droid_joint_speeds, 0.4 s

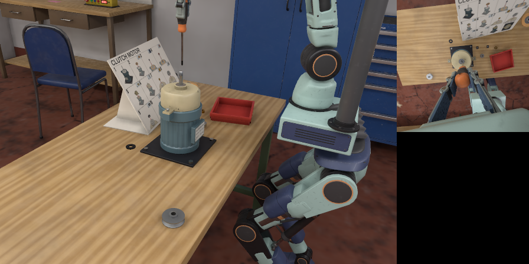R joints -21 8 8 76 -2 94 20, 423 199 459, 4 0 -100, 15 -99 1, 30. Torso joints 264. Base. Camera -41 1136 606, 35 -82 -46, -91 -41 4

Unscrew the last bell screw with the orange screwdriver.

[-0.06, -0.03, -0.19, 0.05, -0.01, 0.05, 2.04, 1.00, 0.000, 0.000, 0.000, 0.000]
